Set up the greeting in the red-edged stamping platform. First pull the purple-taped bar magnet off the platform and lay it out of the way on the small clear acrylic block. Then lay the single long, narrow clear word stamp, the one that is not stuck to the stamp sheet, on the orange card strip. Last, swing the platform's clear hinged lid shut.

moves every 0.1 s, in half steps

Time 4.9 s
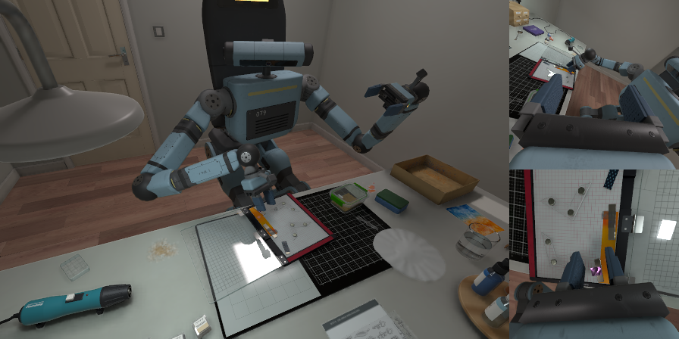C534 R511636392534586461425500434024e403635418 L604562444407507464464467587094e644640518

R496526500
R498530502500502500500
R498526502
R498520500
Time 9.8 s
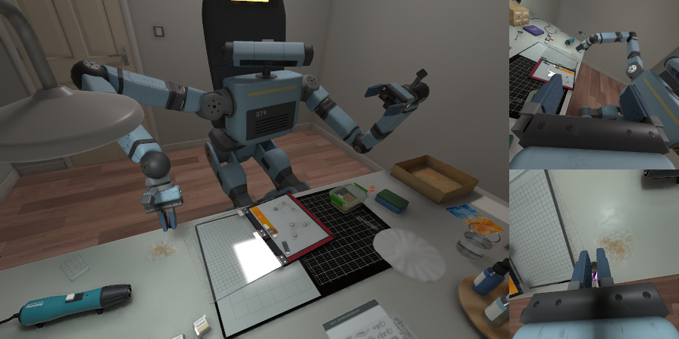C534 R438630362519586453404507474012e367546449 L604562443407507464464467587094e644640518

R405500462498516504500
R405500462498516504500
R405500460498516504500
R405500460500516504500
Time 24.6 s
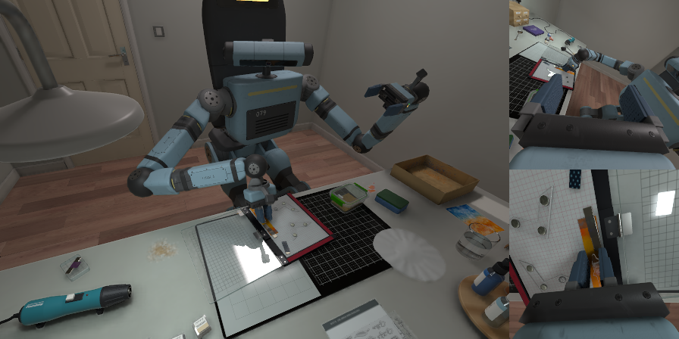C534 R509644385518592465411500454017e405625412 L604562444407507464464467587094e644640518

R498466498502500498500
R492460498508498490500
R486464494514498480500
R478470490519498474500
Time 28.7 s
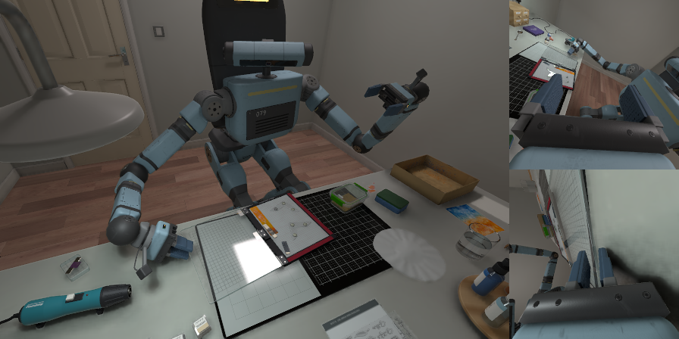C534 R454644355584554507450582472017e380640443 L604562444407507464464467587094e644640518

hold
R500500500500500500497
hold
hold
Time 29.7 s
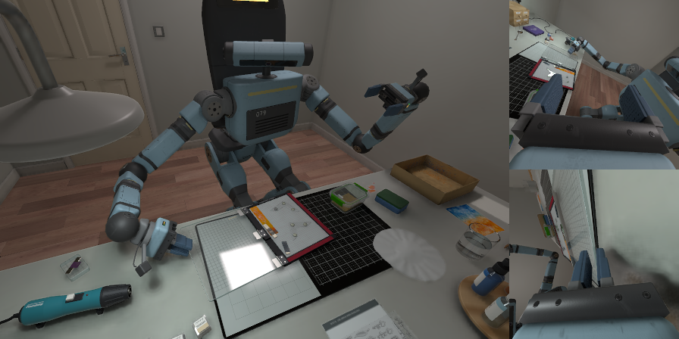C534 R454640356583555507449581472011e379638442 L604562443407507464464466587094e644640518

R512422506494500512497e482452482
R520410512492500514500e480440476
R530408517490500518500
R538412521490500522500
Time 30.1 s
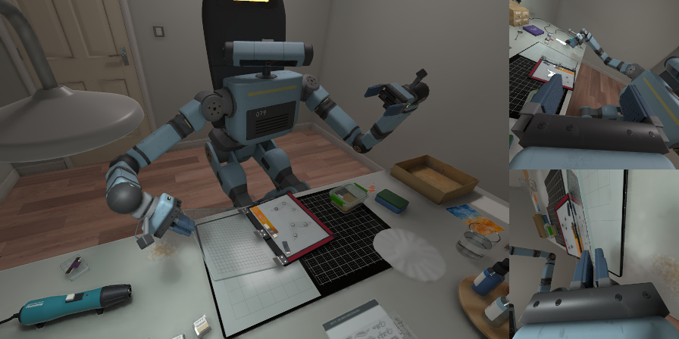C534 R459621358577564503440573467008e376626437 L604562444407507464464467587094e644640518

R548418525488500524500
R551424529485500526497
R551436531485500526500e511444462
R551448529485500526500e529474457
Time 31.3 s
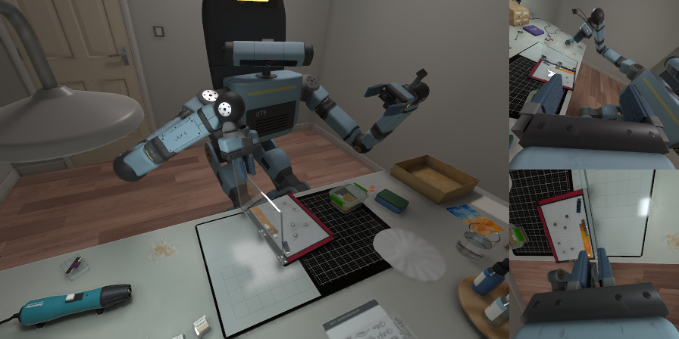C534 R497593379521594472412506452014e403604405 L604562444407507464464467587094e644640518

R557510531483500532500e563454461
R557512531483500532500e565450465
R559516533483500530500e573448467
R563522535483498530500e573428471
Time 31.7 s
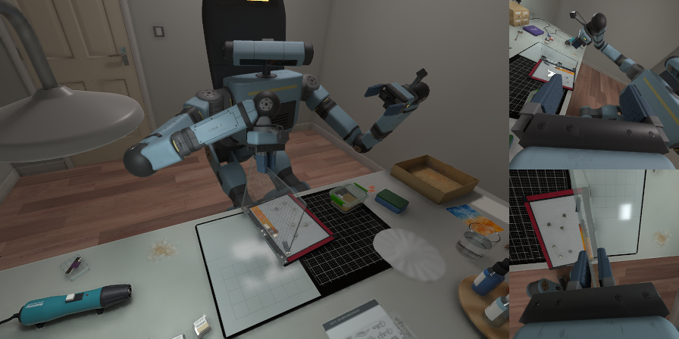C534 R510596386499592460414478454014e418593397 L604562444407507464464467587094e644640518

R567530535483498532500e579414476 Le500498500
R569536539483500530503e592408482
R567550539485500528500e602426488
R565560535487500528509e604442492
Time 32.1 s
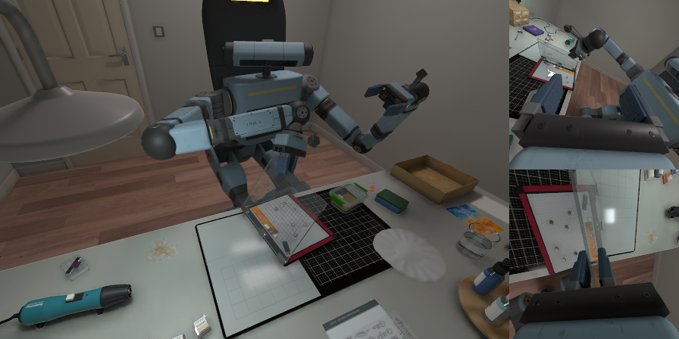C534 R525604394478583448422453458017e439574393 L604562444407507464464467587094e644640518

R559570533487500526500e610448500
R553576531488500522503e610450508
R545580527490500520500e604452514
R540586523492500516500e604458520
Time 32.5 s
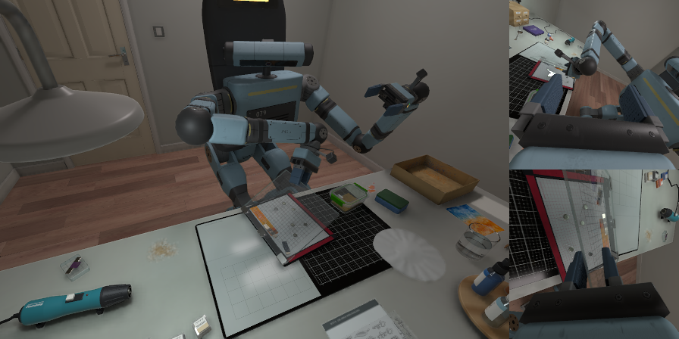C534 R537621401463572441433436463027e463563394 L604562443407507464464467587094e644640518

R532578517494500512500e594464524
R522566512496500508500e574478521
R512548508498500504500e544500511
R506532504500498502500
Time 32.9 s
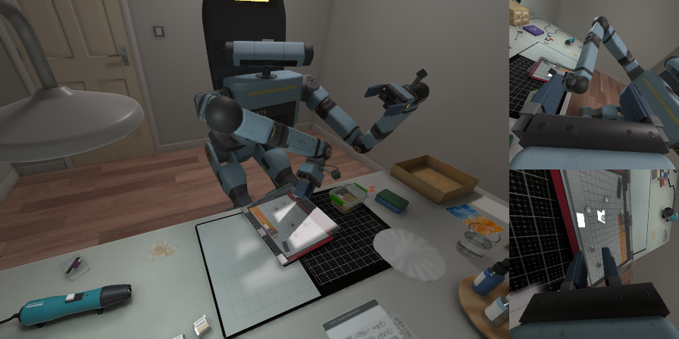C534 R542636404458567438438429466027e479559398 L604562444407507464464466587094e644640518

R504520502500498502500
R506512504
R510508506
R510508506
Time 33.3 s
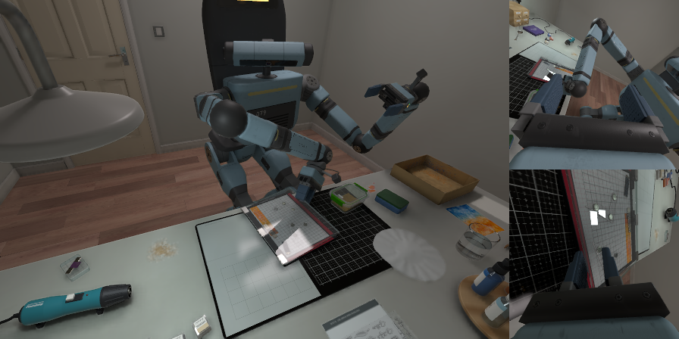C534 R544640405458566438439429466027e482561398 L604562443407507464464467587094e644640518

R512508506
R512506506
R508504506
hold
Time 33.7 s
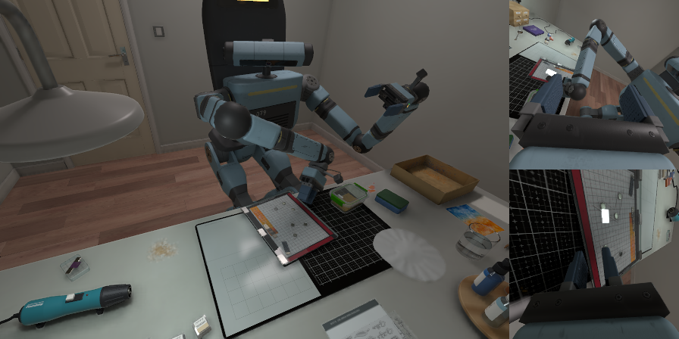C534 R546641406458566438438429466027e485562399 L604562444407507464464467587094e644640518

hold
R502498500
R510484504
R518468510500500498505e516468514
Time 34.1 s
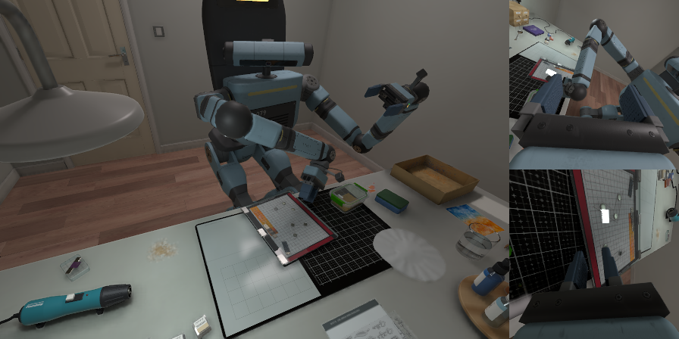C534 R547639407458566438438429466027e485562399 L604562443407507464464466587094e644640518

R518456510502498490500e498456512
R512446508504494482512
R500440508508490476500
R492438512509490472506
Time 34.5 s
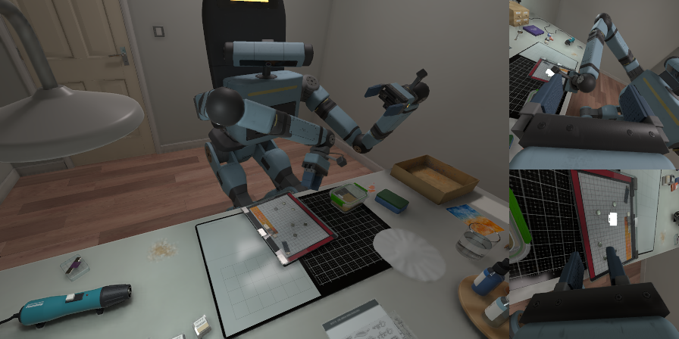C534 R549626409472574439431441459045e480553400 L604562443407507464464466587094e644640518

R484442516509490468500
R476448520511488468507
R468454523511488470500
R463456527509488470506
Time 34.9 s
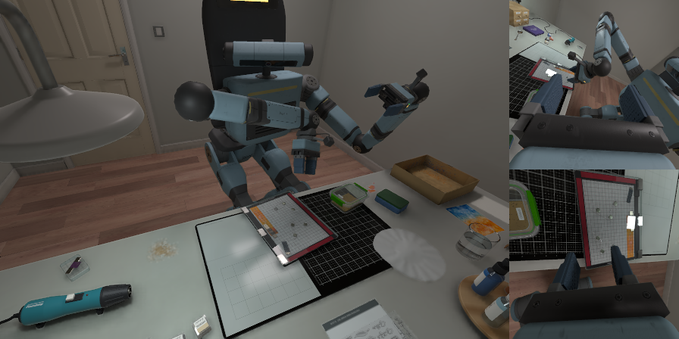C534 R543615414496582443423462449058e461549398 L604562443407507464464467587094e644640518

R459460529509490470500e408492500
R459464529509490474500
R470474523506492480500
R480484514504496486500
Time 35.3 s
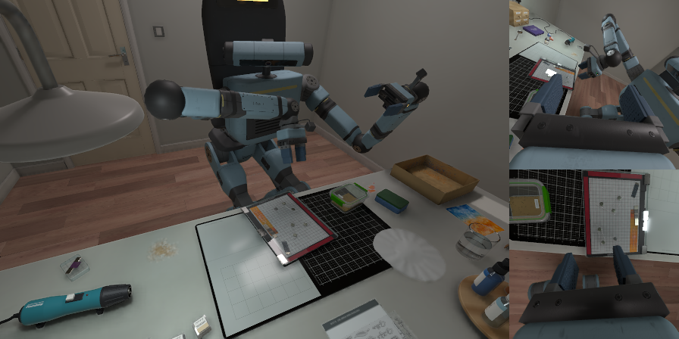C534 R535608420516584448421479442058e442549398 L604562444407507464464467587094e644640518

R490492506502498494500
R498496502502500498503
hold
R500500500500500502500
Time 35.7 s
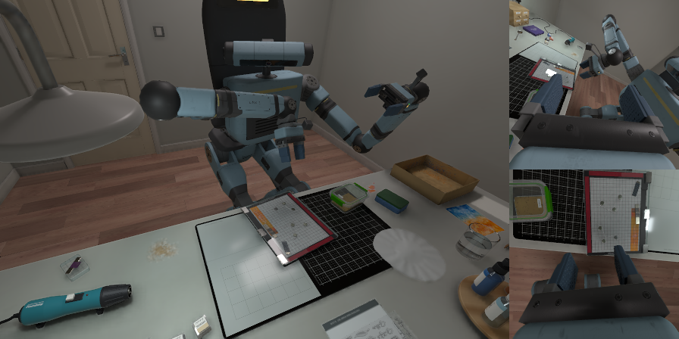C534 R535607420517584449421481442061e439549398 L604562443407507464464467587094e644640518

hold
hold
hold
hold
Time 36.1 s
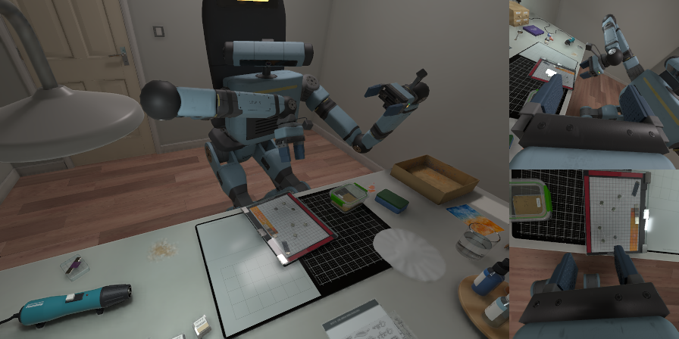C534 R534607420517584449421481442061e439549398 L604562443407507464464467587094e644640518

hold
hold
hold
hold
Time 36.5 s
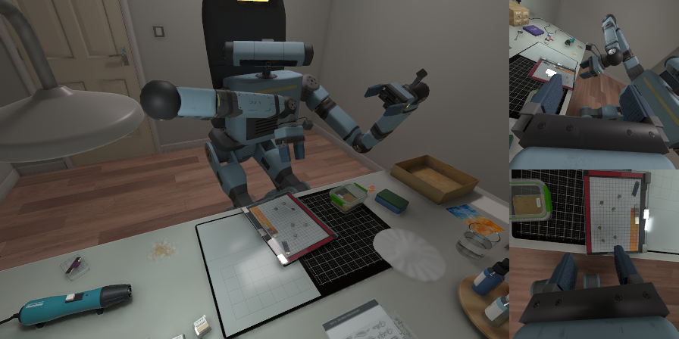C534 R534607420517584449421481442061e439549398 L604562444407507464464467587094e644640518

done
